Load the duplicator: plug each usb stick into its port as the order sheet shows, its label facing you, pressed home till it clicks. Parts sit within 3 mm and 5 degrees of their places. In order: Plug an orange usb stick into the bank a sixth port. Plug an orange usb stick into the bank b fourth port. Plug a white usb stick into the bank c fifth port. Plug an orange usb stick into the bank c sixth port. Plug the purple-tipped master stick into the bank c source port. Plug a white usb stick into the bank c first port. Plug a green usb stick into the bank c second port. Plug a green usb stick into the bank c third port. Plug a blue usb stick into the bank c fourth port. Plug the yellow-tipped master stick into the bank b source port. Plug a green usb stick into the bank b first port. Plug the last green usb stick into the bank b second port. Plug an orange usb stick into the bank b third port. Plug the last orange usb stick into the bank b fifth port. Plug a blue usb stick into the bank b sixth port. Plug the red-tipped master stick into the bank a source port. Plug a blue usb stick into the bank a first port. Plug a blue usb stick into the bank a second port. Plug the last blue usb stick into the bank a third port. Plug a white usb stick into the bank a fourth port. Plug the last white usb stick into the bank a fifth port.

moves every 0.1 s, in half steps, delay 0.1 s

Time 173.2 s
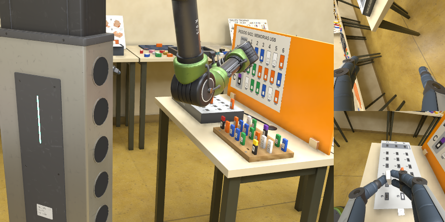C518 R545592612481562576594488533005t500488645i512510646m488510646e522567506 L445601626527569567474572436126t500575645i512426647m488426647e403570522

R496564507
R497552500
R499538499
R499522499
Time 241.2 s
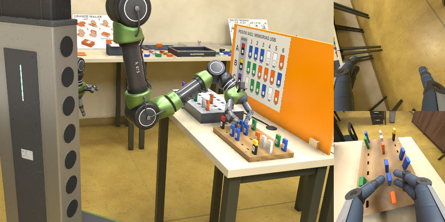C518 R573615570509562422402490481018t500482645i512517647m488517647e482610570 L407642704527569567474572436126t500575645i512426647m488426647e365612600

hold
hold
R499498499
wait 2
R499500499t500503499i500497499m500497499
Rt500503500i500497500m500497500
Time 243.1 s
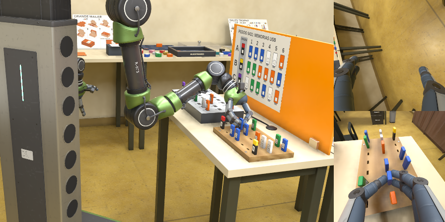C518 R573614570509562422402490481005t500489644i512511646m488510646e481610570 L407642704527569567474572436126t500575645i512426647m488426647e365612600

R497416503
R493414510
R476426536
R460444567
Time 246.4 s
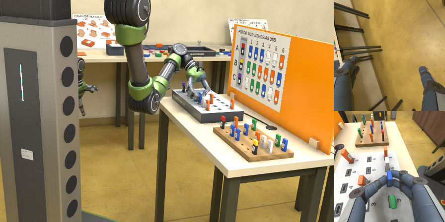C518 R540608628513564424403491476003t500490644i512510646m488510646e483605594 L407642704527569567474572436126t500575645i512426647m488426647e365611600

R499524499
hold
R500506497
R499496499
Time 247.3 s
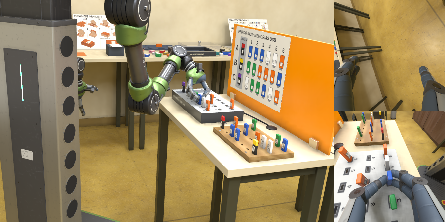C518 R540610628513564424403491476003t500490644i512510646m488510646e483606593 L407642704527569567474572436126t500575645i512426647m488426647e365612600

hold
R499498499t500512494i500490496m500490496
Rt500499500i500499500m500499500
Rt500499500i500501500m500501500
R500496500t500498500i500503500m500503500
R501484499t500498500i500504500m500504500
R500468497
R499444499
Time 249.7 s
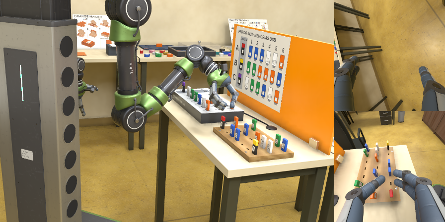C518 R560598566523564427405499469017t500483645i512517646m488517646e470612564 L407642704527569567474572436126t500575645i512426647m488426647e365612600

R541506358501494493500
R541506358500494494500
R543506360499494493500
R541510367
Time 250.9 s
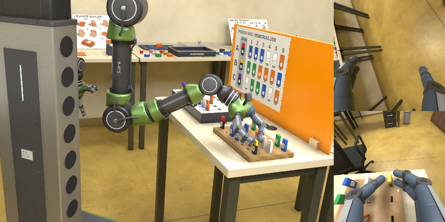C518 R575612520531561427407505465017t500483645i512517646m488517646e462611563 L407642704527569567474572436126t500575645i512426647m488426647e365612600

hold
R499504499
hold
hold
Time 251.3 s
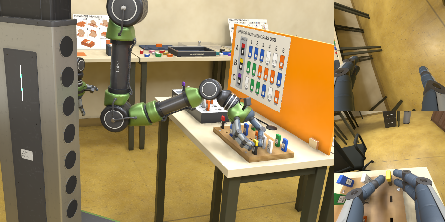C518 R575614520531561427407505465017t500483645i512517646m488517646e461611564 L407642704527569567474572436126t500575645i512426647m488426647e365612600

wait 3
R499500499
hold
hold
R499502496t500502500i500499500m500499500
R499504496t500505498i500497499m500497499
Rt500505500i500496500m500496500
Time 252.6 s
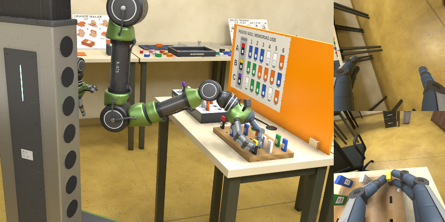C518 R575615520531561427407505465008t500488646i512512647m488513647e460611564 L407642704527569567474572436126t500575645i512426647m488426647e365612600

Rt500505497i500496498m500497498
Rt500508496i500495498m500495498
R499496499i500495498
R499484499i500494498m500494498
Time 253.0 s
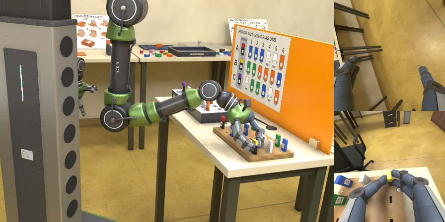C518 R575615520531561427407505465005t500490644i512512646m488512646e460611564 L407642704527569567474572436126t500575645i512426647m488426647e365612600

R499466499
R500444500500502500500
R500426500
R500414500
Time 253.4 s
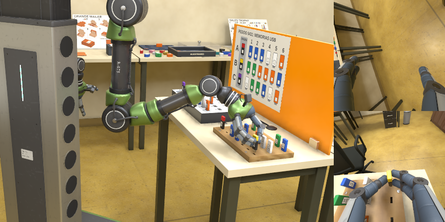C518 R575610520531561427406505465005t500490644i512511646m488512646e462611564 L407642704527569567474572436126t500575645i512426647m488426647e365612600

R497410506
R490422530
R482440564501498501500
R473462599
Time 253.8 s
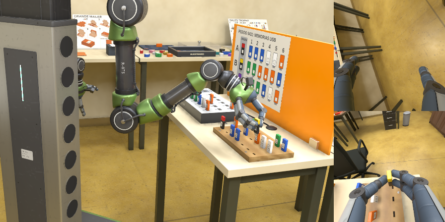C518 R574597522530561427406505465005t500490644i512511646m488512646e469612563 L407642704527569567474572436126t500575645i512426647m488426647e365612600

R467478625501500501500
R466488637
R464492642501502501500
R463494643500502503500
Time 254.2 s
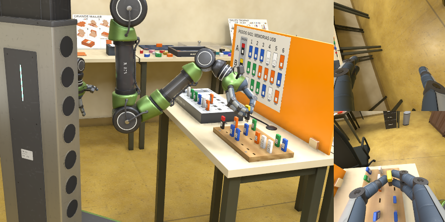C518 R570593542530562427407504465005t500490644i512511646m488512646e469612563 L407642704527569567474572436126t500575645i512426647m488426647e365612600

R463494646
R463494646500504503500
R463492646
R463494646
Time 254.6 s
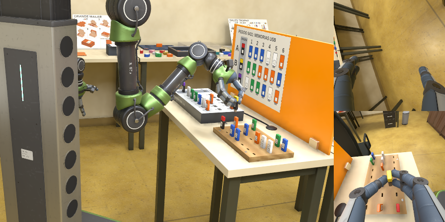C518 R564592565529562427406503466005t500490644i512511646m488512646e472612565 L407642704527569567474572436126t500575645i512426647m488426647e365612600

R464494647500502503500
R464494647501504504500
R464494647
R464492647
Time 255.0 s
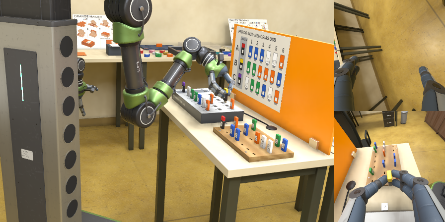C518 R559591588527562426406502467005t500490644i512511646m488512646e479611573 L407642704527569567474572436126t500575645i512426647m488426647e365612600

R463492646500502503500
R463492646500502503500
R463494646
R463494646501504501500
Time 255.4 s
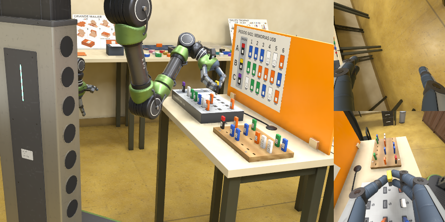C518 R553590612525562426405501468005t500490644i512511646m488512646e485607587 L407642704527569567474572436126t500575645i512426647m488426647e365612600

R464492645
R464492645500502503500
R464492645501502504500
R463492643
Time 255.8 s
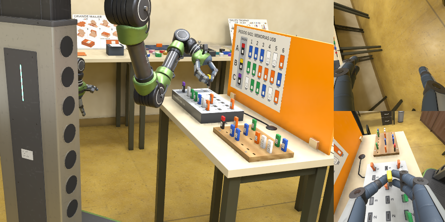C518 R548590635524562425405500470005t500490644i512511646m488512646e487601602 L407642704527569567474572436126t500575645i512426647m488426647e365612600

R463492643
R463492643501502501500t500505498i500494497
R464494642501502501500
R466498635501502501500
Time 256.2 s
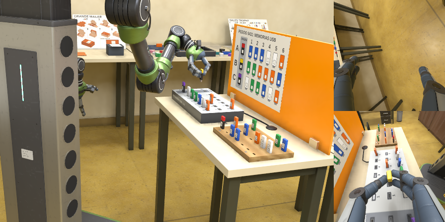C518 R542589659522562425404499471005t500490644i512511646m488512646e488591619 L407642704527569567474572436126t500575645i512426647m488426647e365612600

R470508619501502501500
R478532588
R486554554
R493566524
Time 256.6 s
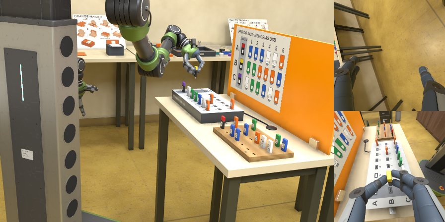C518 R538591677521562424404498472005t500489644i512511646m488512646e488578632 L407643704527569567474572436126t500575645i512426647m488426647e365612600

R497566509
R499554501501500501500
R500540500
R500522497
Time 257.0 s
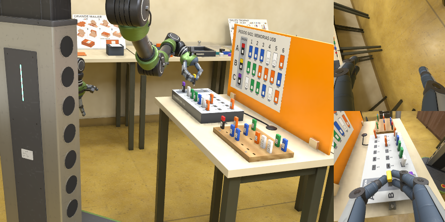C518 R537601679521562425404498472005t500489644i512511646m488512646e487577633 L407642704527569567474572436126t500575645i512426647m488426647e365612600

R500510497
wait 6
R501498499
hold
hold
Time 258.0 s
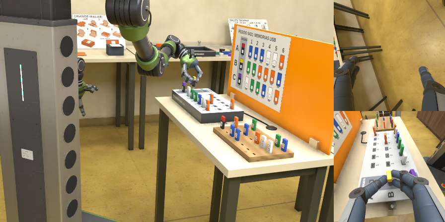C518 R537603679520563425404497472005t500489644i512511646m488512646e487577633 L407642704527569567474572436126t500575645i512426647m488426647e365612600

hold
R501506490501500499500t500508497i500492497m500492496
R506512483500502497500t500516493i500486494m500485494
R506514483t500522488i500481491m500480491
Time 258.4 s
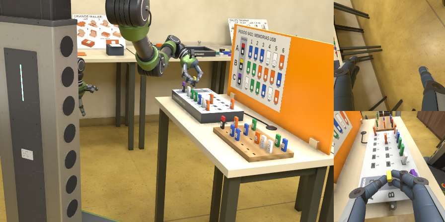C518 R537604679521563425404498472004t500490644i512511646m488511646e487577633 L407642704527569567474572436126t500575645i512426647m488426647e365612600

R506510489t500522488i500481491m500481491
R503508494t500522488i500481491
R500510497
R499512499
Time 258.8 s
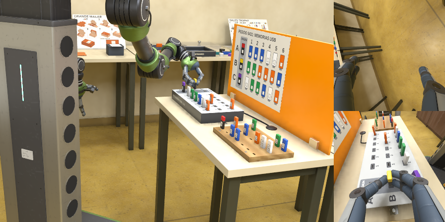C518 R538606677520562425404499473003t500491644i512510645m488511646e487579632 L407642704527569567474572436126t500575645i512426647m488426647e365612600

R497516497
R497518497
R500522497
R500524497
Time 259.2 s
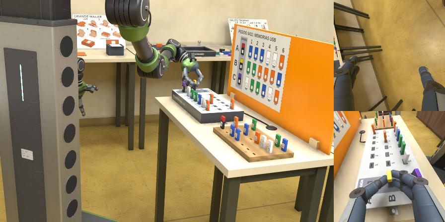C518 R538607677521562424404499473003t500491644i512510645m488511646e487579631 L407642704527569567474572436126t500575645i512426647m488426647e365611600

R501520499
R500508497500500500500
R500494497
hold
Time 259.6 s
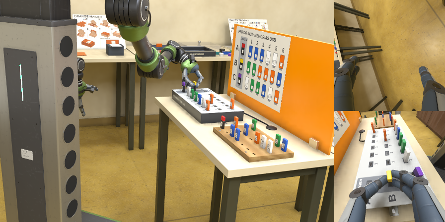C518 R538609677521562424404499473003t500491644i512510645m488511646e487579632 L407642704527569567474572436126t500575645i512426647m488426647e365611600

hold
R499494499
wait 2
R499504499m500480490
R499510499t500516492i500485493m500485493
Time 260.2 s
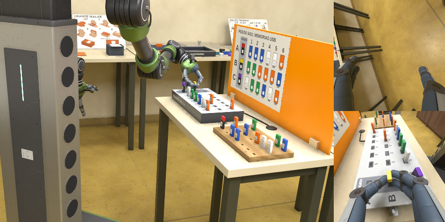C518 R538609677521562424404499473003t500491644i512510645m488511646e487580631 L407642704527569567474572436126t500575645i512426647m488426647e365612600

R500506500t500506498i500495498m500495498
R500500500t500499500i500501500m500501500
R501496499t500498500i500502500m500502500
R500494497t500497500i500503500m500503500
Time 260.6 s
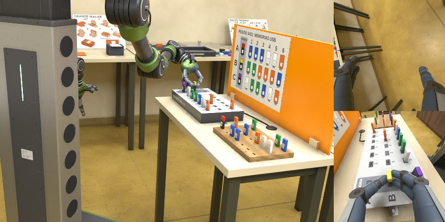C518 R538609677521562424404499473006t500489644i512512646m488512646e487579631 L407642704527569567474572436126t500575645i512426647m488426647e365611600

R500480497
R500464497t500498500i500502500m500502500
R500442497t500497500
R501430493i500502500
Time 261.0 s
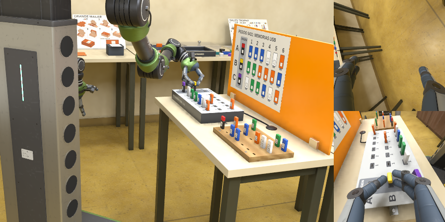C518 R538606677521562424404499473011t500486644i512515646m488515646e487579631 L407642704527569567474572436126t500575645i512426647m488426647e365612600

R511430472t500497501i500502501m500501501
R524442445m500501500
R539462412499502501500t500498501m500501500
R551480388
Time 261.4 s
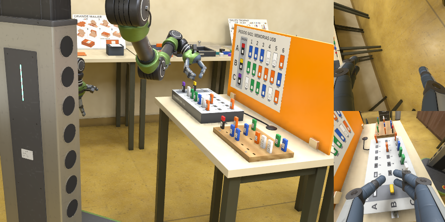C518 R540596673521562425404499473016t500483645i512517647m488516647e488580630 L407643704527569567474572436126t500575645i512426647m488426647e365612600

R558492372499504504500
R561498367
R563500365499504504500
R563500365
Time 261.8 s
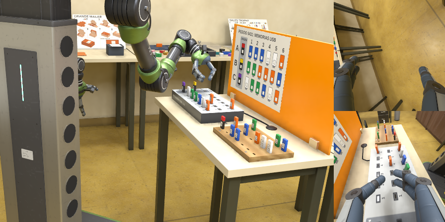C518 R550594653518563424403497474017t500482645i512517647m488517646e491590619 L407642704527569567474572436126t500575645i512426647m488426647e365612600

R561500364497504503500
R561500364
R561500364497504503500
R561500364
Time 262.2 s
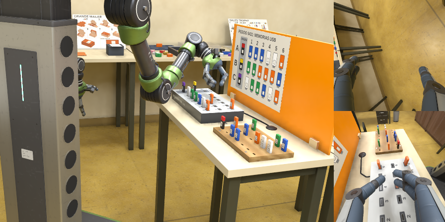C518 R560594632516563424403495476017t500482645i512517647m488517646e494597606 L407642704527569567474572436126t500575645i512426647m488426647e365612600

R561502364500502503500
R561500364500502503500
R561500364500502503500
R560500365499504501500
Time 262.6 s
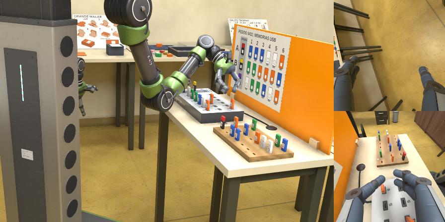C518 R570595610513563423403493478017t500482645i512517647m488517646e496602595 L407642704527569567474572436126t500575645i512426647m488426647e365612600

R560502365499504501500
R561502367499502501500
R558504372497502503500
R553510384
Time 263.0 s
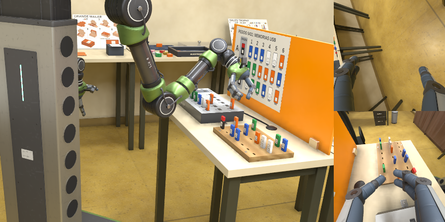C518 R579595589511563423403491479017t500482645i512517647m488517646e498604585 L407642704527569567474572436126t500575645i512426647m488426647e365612600

R540530408499502501500
R526550436
R514570463
R506578483
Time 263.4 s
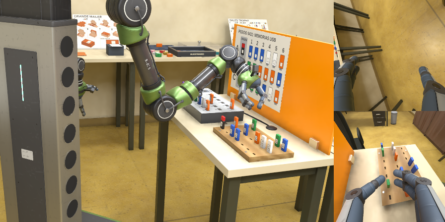C518 R586600575509562422402490481017t500482645i512517647m488517646e498605579 L407642704527569567474572436126t500575645i512426647m488426647e365612600

R499576493
R497566497
R497552500
R499538499
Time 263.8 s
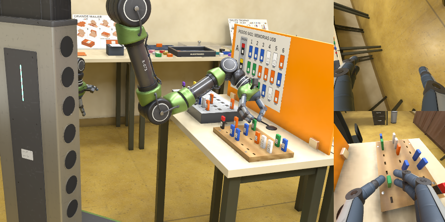C518 R586612574509562422402490481017t500482645i512517647m488517646e494607576 L407642704527569567474572436126t500575645i512426647m488426647e365612600

R499522499
hold
hold
hold
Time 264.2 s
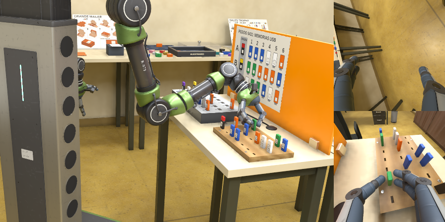C518 R586616574509562422402490481017t500482645i512517647m488517646e492608575 L407642704527569567474572436126t500575645i512426647m488426647e365612600

hold
hold
R497498500
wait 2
R496500501t500502499i500498499m500499499
R497502503t500505498i500495498m500496499
Rt500504500i500495500m500496500
Rt500503501m500497501
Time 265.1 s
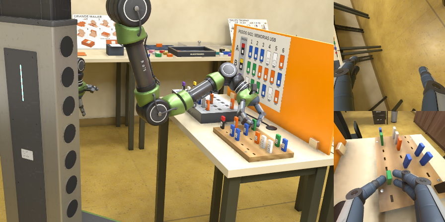C518 R586617574509562422402490481012t500485644i512514646m488515646e492608575 L407642704527569567474572436126t500575645i512426647m488426647e365612600

Rt500502501i500497501m500497501
Rt500499500i500499500m500500501
Rt500504499i500496499m500497499
Rt500507497i500494498m500495498
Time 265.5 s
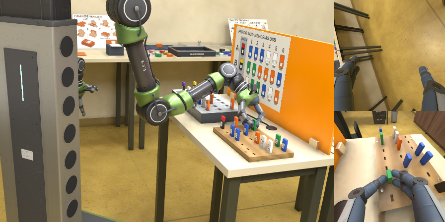C518 R586617574509562422402490481008t500486645i512512647m488512647e492608575 L407642704527569567474572436126t500575645i512426647m488426647e365612600

Rt500509496i500493497m500493497
R499496499t500507497
R499482499
R499466499
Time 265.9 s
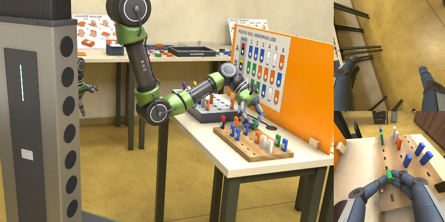C518 R586617574509562422402490481005t500489644i512510646m488511646e492608575 L407642704527569567474572436126t500575645i512426647m488426647e365612600

R499442499
R499424499
R499412499
R497406500
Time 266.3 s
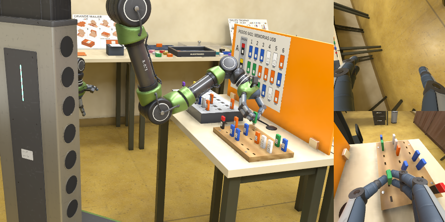C518 R586608574509562422402491480005t500489644i512510646m488511646e494607576 L407642704527569567474572436126t500575645i512426647m488426647e365612600

R493408507
R487414521
R471436553
R455458585
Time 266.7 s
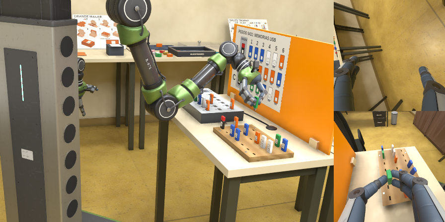C518 R585594576510562422402491480005t500489644i512510646m488511646e499605580 L407642704527569567474572436126t500575645i512426647m488426647e365612600

R443478612
R435488626
R432496632
R430498633
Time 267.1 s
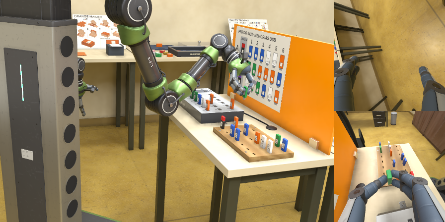C518 R577590593510562422402490480005t500489644i512510646m488511646e500603587 L407642704527569567474572436126t500575645i512426647m488426647e365612600

R430498633
R430498636
R430498636
R430498636
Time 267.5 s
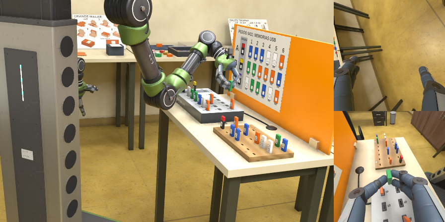C518 R566590615510562422402491480005t500489644i512510646m488511646e498600597 L407642704527569567474572436126t500575645i512426647m488426647e365612600

R430498633
R430498633
R430498633
R432498632
